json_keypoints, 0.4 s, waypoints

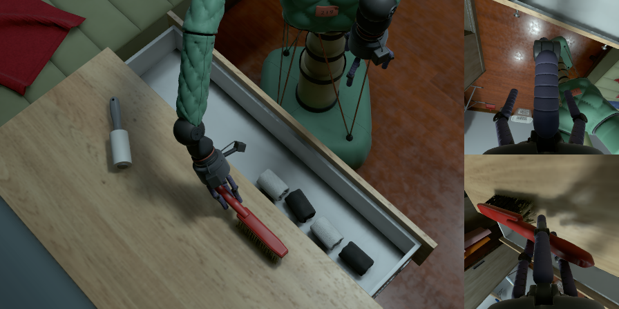R 743 -309 209, 40 41 -82, -14 -86 -50, 33. L 495 2 464, 0 0 -100, 0 -100 0, 102. Camera 1387 -251 1833, -43 -3 -90, -3 100 -2
{"right": {"points": [694.3, -357.8, 307.8, 746.3, -286.4, 222.4, 738.8, -331.4, 196.3]}, "left": {"points": [495.4, 2.1, 584.2, 495.2, -58.7, 464.1, 495.1, 63.3, 464.3]}}

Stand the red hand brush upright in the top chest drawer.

{"right": {"points": [693.4, -358.8, 319.1, 743.8, -295.8, 228.7, 739.1, -323.8, 212.5]}, "left": {"points": [495.1, 2.3, 584.3, 495.0, -58.6, 464.2, 495.0, 63.4, 464.3]}}
